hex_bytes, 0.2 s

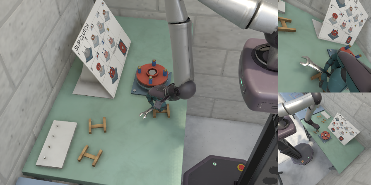R 63 970 830, -4 100 5, -66 -7 75, 2, tips 18 35 106, 18 58 108, 6 45 63, -10 43 56, -22 42 51. Base. Camera 1875, 0 73 69, 100 0 0

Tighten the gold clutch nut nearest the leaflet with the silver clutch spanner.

7E18406587CE7FB7B2FFF800800800800800800800800800800800800800800800800800800
